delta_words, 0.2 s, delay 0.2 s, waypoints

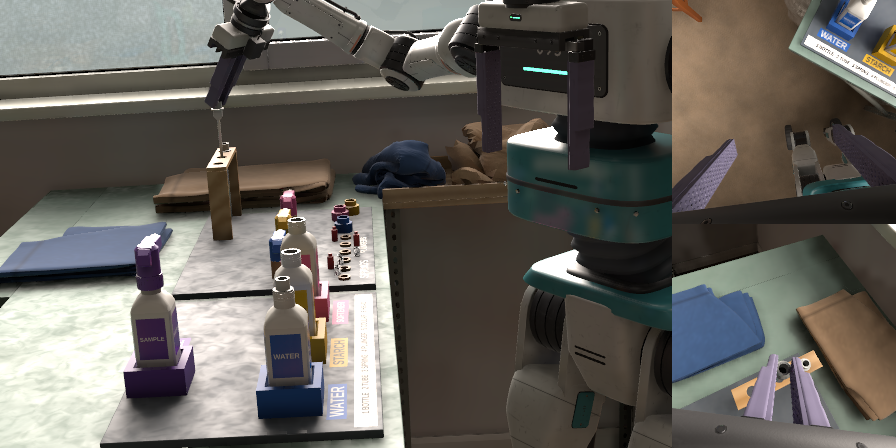R -254 337 2137, -45 84 31, 57 0 82, 17. L 209 277 1241, 0 100 0, -57 0 82, 128. Base. Camera 610, -2 27 96, 100 6 0

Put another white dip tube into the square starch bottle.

R left 10 up 70 near 20 tipaway 0 close 5 L up 1 B500500500
